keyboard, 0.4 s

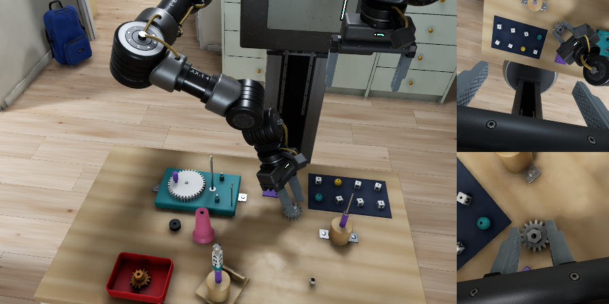R 154 735 586, 39 87 -31, -61 0 -79, 33. L 248 414 615, 0 100 0, -99 0 12, 110. Base. Camera 1554, 0 70 72, 100 0 0

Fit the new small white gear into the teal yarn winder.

R> f1 x23
